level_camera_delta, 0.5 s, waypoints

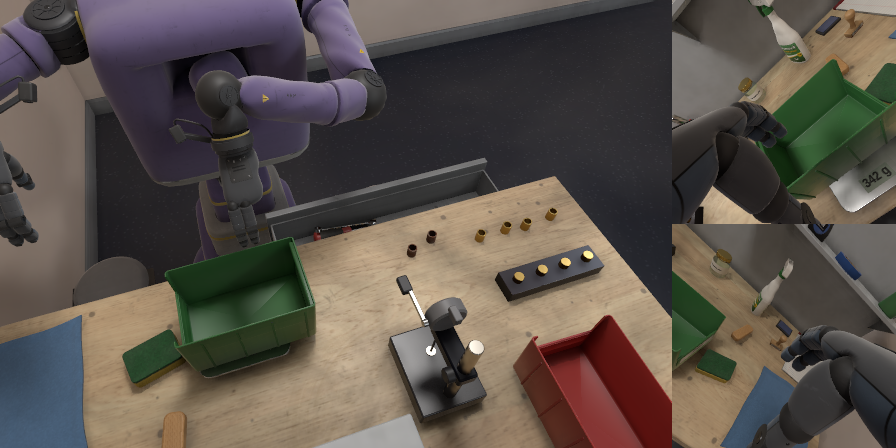R -459 525 422, -1 100 0, 31 0 -95, 83, tips 17 -11 104, 26 92 107, 7 92 107. L -168 626 488, -3 99 10, -32 -10 94, 83, tips 16 11 104, 26 -92 107, 7 -92 107. Camera 848, -1 80 60, 100 1 0

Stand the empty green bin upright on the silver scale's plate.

done
